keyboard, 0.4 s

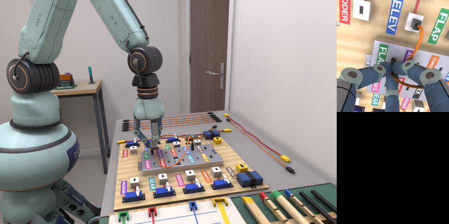R -63 304 618, 1 100 0, 99 -1 -13, 2, tips 0 -10 146, 8 3 147, -8 3 147. Base. Camera 367, -1 31 95, 100 4 0

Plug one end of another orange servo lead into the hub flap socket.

> d2 f5 q11 x2 index -3 2 -1 middle 4 2 -2
